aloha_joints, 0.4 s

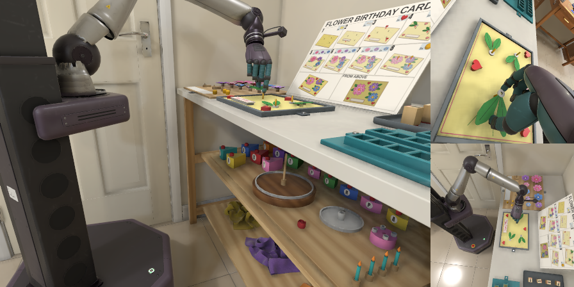R joints 18 43 -31 76 -14 72 104, 421 -399 825, 4 3 -100, -79 -61 -5, 32, tips 15 14 124, 15 79 126, 7 44 71, -10 41 63, -21 39 57. Torso joints 505. Base. Camera -352 -697 901, 81 50 -31, 52 -85 0
[0.313, 0.752, -0.541, 1.326, -0.236, 1.250, 1.821, 0.33, 0.015, 0.014, 0.124, 0.015, 0.079, 0.126, 0.007, 0.044, 0.071, -0.010, 0.041, 0.063, -0.021, 0.039, 0.057, 0.505, 0.000, 0.000, 0.000]

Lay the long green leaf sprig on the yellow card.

[0.314, 0.770, -0.538, 1.333, -0.232, 1.229, 1.830, 0.18, 0.015, 0.017, 0.125, 0.015, 0.077, 0.125, 0.007, 0.044, 0.071, -0.010, 0.040, 0.063, -0.021, 0.039, 0.056, 0.505, 0.000, 0.000, 0.000]
